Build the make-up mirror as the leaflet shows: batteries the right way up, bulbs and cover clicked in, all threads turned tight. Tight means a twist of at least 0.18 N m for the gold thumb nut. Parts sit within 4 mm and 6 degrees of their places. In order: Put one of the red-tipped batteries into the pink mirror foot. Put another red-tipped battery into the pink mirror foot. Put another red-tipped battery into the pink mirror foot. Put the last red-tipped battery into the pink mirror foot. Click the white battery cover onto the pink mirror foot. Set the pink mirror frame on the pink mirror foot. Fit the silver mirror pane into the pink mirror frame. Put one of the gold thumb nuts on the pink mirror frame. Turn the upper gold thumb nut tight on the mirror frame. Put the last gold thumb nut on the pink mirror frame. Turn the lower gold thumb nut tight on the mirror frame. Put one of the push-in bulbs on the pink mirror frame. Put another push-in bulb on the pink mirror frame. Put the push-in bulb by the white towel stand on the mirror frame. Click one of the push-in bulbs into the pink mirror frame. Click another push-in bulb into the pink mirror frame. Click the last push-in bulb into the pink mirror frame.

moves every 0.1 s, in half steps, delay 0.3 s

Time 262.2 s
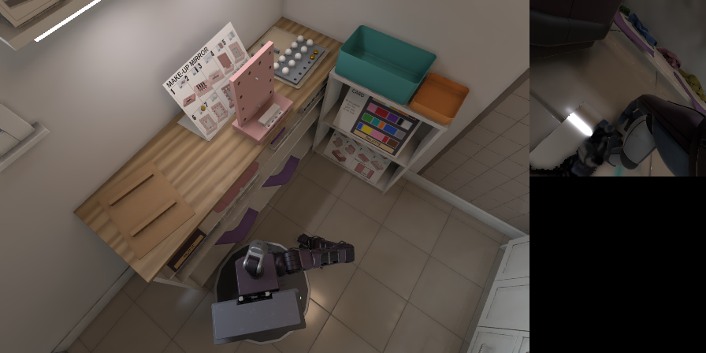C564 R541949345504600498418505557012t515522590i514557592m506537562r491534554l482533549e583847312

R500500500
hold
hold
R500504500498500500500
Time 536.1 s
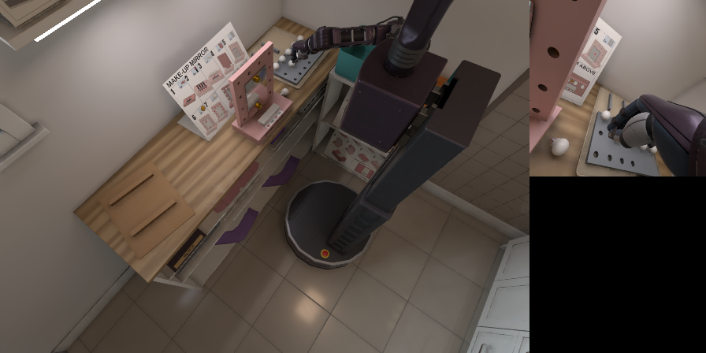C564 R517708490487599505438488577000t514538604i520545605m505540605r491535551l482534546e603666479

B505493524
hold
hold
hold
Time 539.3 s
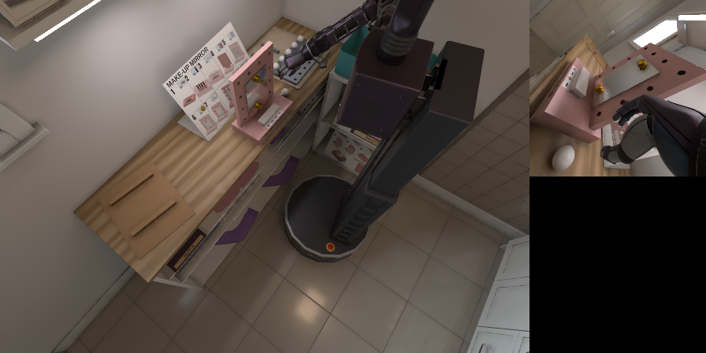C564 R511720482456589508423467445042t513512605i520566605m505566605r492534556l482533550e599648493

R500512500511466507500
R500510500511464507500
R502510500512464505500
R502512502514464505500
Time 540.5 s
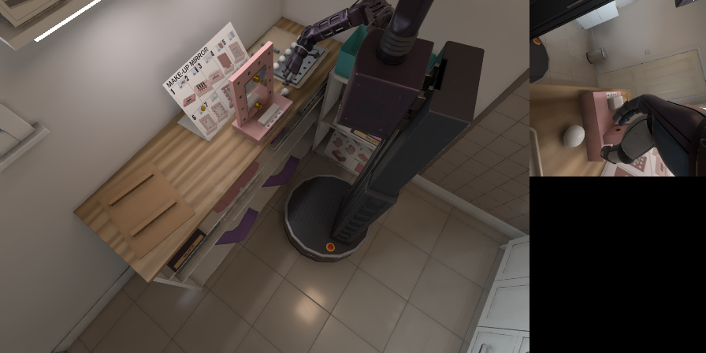C564 R512728483445583491491483402042t513512605i520566605m505566605r492534556l482533550e586657493

R500512500514464505500
R500520500514466505500
R500530500512468505500
R502538500508478503500
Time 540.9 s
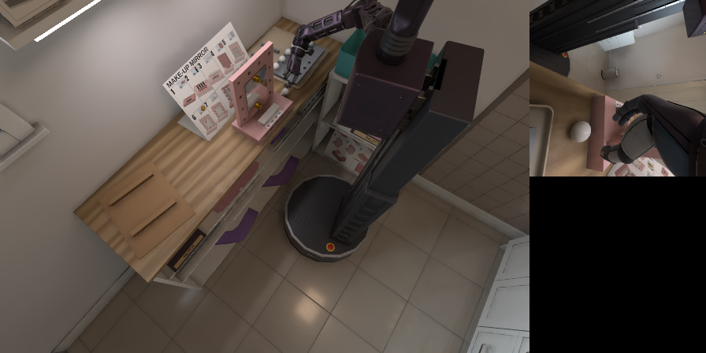C564 R512730483444581483518493402042t513512605i520566605m505566605r492534556l482533550e580660492

R500538498504490500500
R500524498
hold
hold
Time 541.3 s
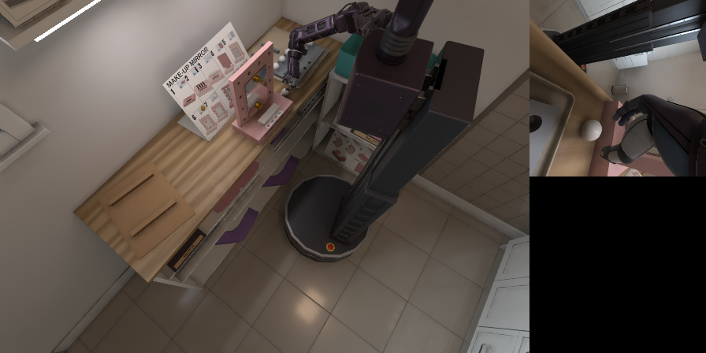C564 R512737484446581478537500407042t513512605i520566605m505566605r492534556l482533550e574664490

hold
R500512498
R500526498500500502500t500505500i500495500m500495500
R500528498
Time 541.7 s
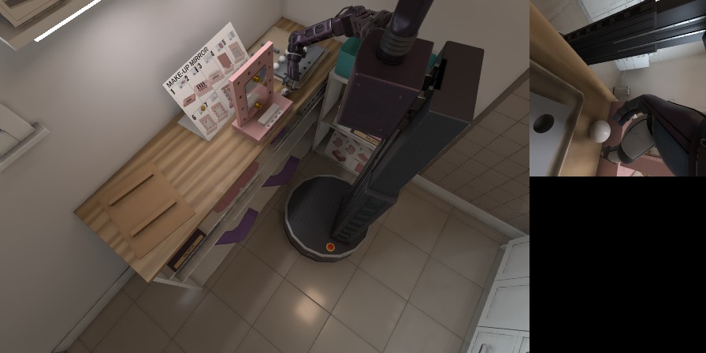C564 R512739483446581478538500407042t513512605i520566605m505566605r492534556l482533550e573665490

R500522498t500505500i500495500m500495500
R500512496t500504500i500495500m500495500
R500504498t500504500i500495500m500495500
Rt500501500i500499500m500499500
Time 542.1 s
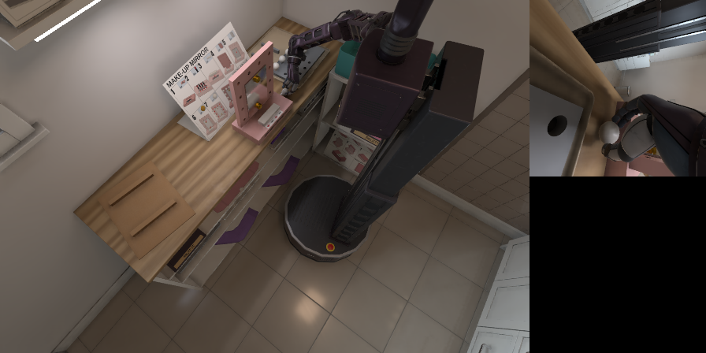C564 R512745483445581478538500407032t513517605i520562605m505561605r492534556l482533550e571668488

Rt501512497i499495499m500496498r500500499l500500499
Rt502523493i499490497m500491496r500500497l501500498
Rt503530489i498485495m500486494
Rt503528490l501500498
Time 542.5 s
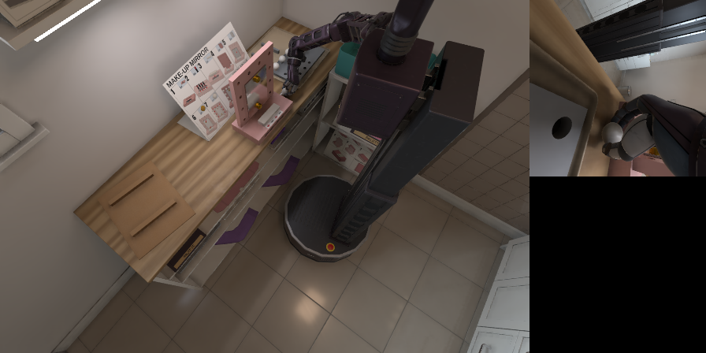C564 R513745483445581478538500407029t513518605i520560606m505559605r492534555l482533550e570669487

Rt503529490i498484496m500485495r500500498l501500498e494494503
Rr500500498e489486507
Rt503529489r500500498l500500498e485480511
Re483480511
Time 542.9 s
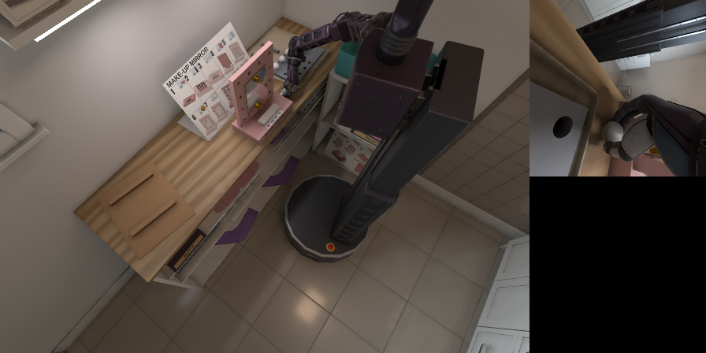C564 R512745483445581478538500407027t513520604i520559605m505559605r492534552l483533547e570668488

Rr500500498l500500498e481480508
Re481482506
Re479482506
R498498498t504529489r500501498l500501499e481482506
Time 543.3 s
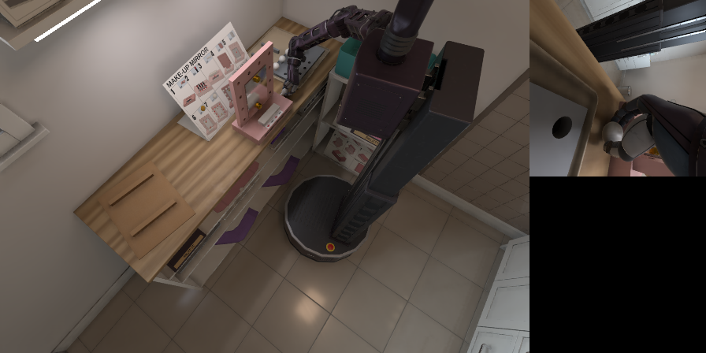C564 R513745483445581478538500407027t512520604i521559606m506559605r492533550l482533545e567664490

R500482494e499474512
R503460488502502500500
R511442469502508504500
R515430445502514506500
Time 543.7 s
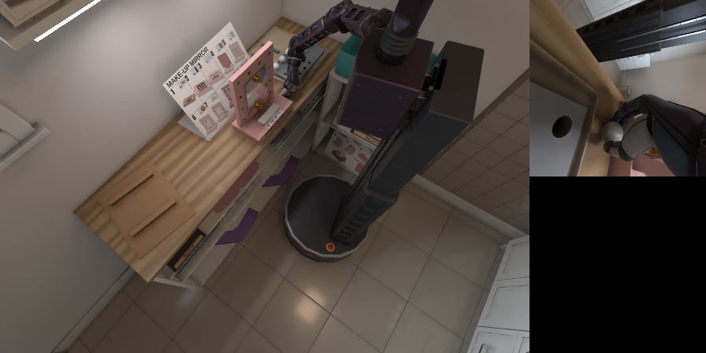C564 R512744483445581478538500407027t513520604i521559606m506559605r492534548l482534544e564659492

R514426427503520508500
R509430416503524510500
R497442411503530514500
R487460411505534514500
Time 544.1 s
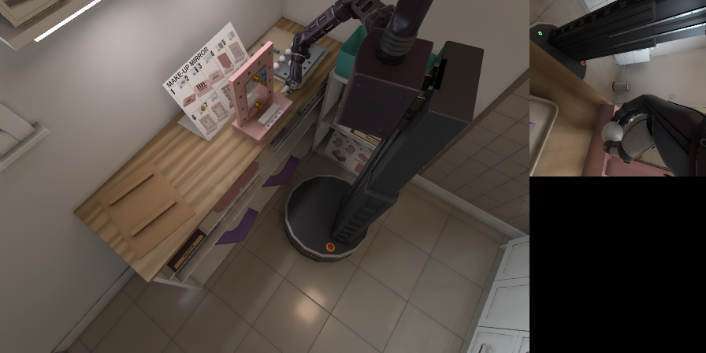C564 R515731474441579486528504404027t513520604i521559606m506559605r492534548l482534543e578647497

R479476414505534514500
R471484413505534516500
R465490415503534516500e415492503
R463494419505534516500e412516495
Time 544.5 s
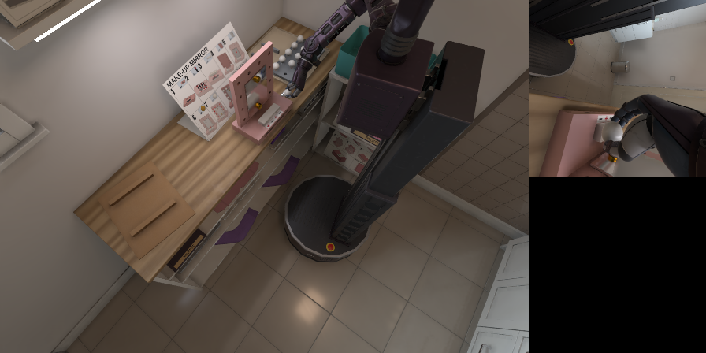C564 R512722456432573504504509401027t513520604i521559606m506559605r492534548l482534543e584642497

R464506425507534515500e425554482
R464514427507534515500e434580471
R458524428505536514500
R454530430505536514500
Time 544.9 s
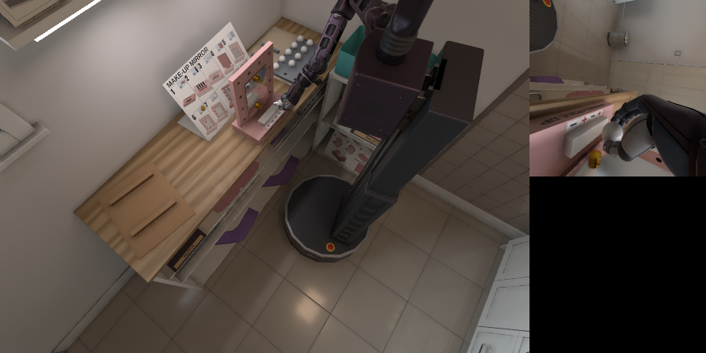C564 R503721439427563527475512404027t513520604i521559606m506559605r492534548l482534543e566646496

R447536431507536517500
R445540433507534517500
R440538449505530514500
R434530471503526510500e474560432
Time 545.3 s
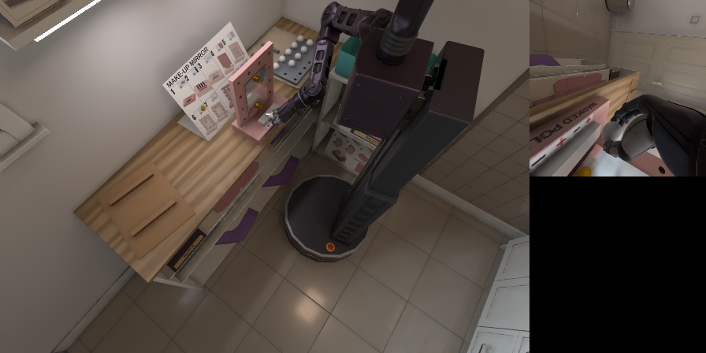C564 R495726427430556545453512413027t513520604i521559606m506559605r492534548l482534543e551666484

R436520499502518506500
R446508522
R458502529
R470500522
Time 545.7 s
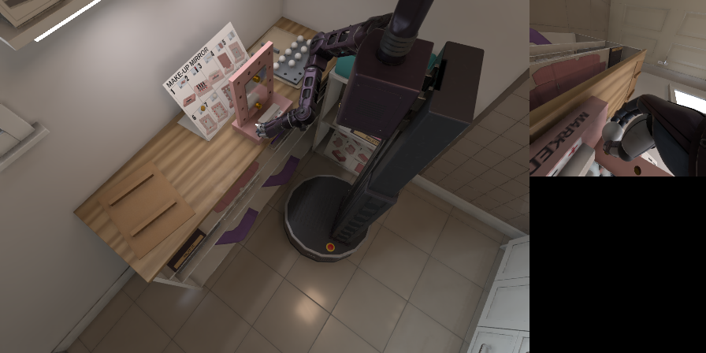C564 R482732421436549559437510423027t513520604i521559606m506559605r492534548l482534543e544678471

R485498509
R494498502
hold
R500500498
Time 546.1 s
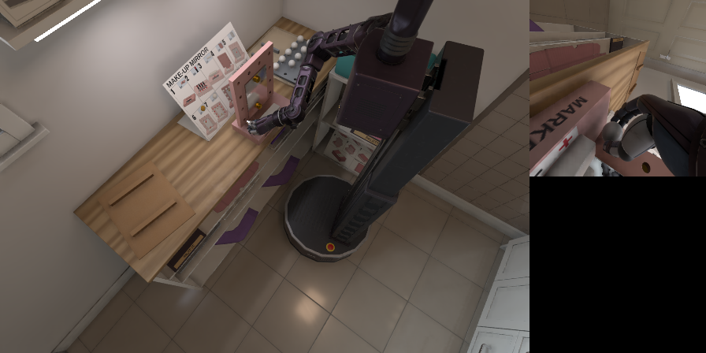C564 R475733426436549559436510423027t513520604i521559606m506559605r492534548l482534543e542676472

R500500498
R494500503502502502500
R487498509
R483498509
R483498509
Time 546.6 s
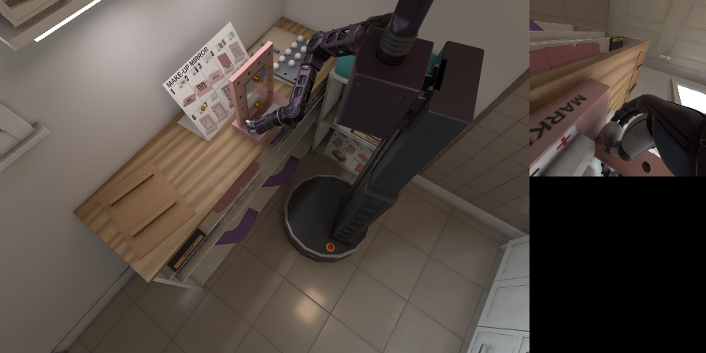C564 R475733426436549559436510424027t513520604i521559606m506559605r492534548l482534543e542676472

R490500505
hold
R496500504500502500500
hold
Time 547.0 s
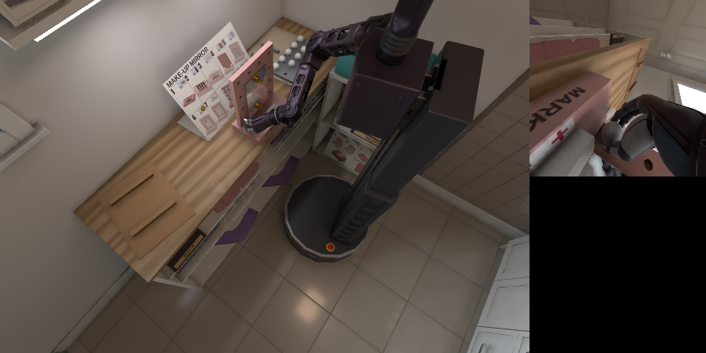C564 R472732428436548560436509424027t515520604i521559606m506558605r492534548l482534543e542676472

hold
R498500502
R500500502
R502498502
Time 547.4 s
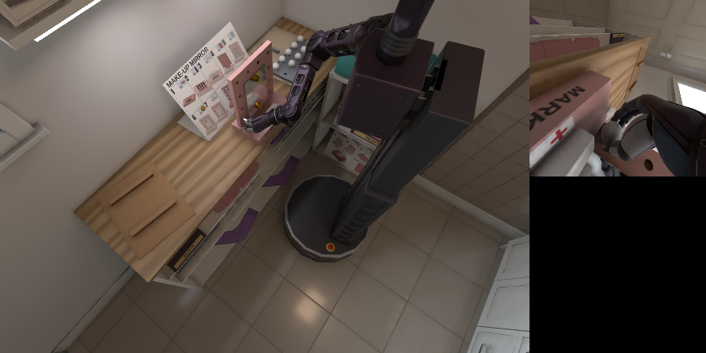C564 R472732428436548560435509424027t515520604i521559606m506558605r492534548l482534543e542676472

hold
R498498498e492494501
hold
R496498496
